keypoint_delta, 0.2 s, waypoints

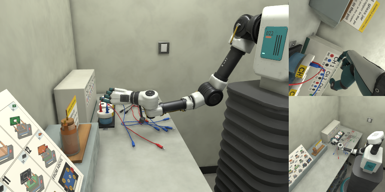R -178 346 977, -64 12 76, -77 -17 -62, 43, tips 15 7 119, 15 86 121, 6 43 74, -10 40 66, -21 39 60. Base. Camera 512, 0 33 95, 100 0 0

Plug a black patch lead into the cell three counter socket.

R500500499503501503496500498i500499499m499500499r500500500l500500500 B499497501
